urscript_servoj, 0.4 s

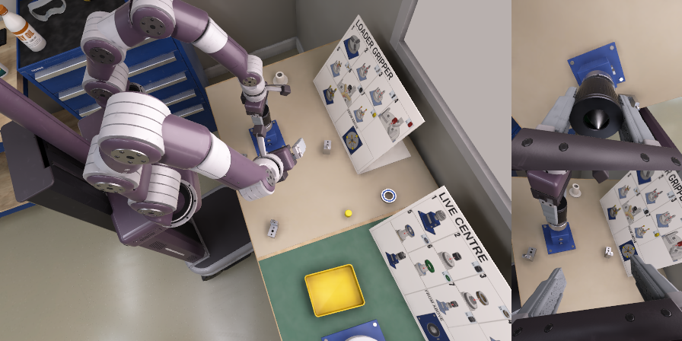R joints 32 -2 30 128 79 42 1, 379 -215 301, 50 46 -73, 86 -33 39, 94. L joints -30 32 24 95 0 30 167, 407 -8 171, 0 0 -100, -67 -74 0, 58. Torso joints 835. Base. Camera 242 -560 1085, 6 39 -92, 87 -48 -15
servoj([0.5570, -0.0319, 0.5261, 2.2311, 1.3825, 0.7309, 0.0189]) # right
rq_move(0) # right
servoj([-0.5176, 0.5509, 0.4161, 1.6565, -0.0047, 0.5189, 2.9234]) # left
rq_move(98) # left
set_torso([0.835])
set_base([0.000, 0.000, 0.0000])

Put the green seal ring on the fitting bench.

servoj([0.5550, -0.0345, 0.5279, 2.2331, 1.3862, 0.7299, 0.0166]) # right
servoj([-0.5199, 0.4575, 0.3697, 1.6841, -0.0063, 0.6302, 2.9245]) # left
rq_move(125) # left
set_base([0.000, 0.000, -0.0002])
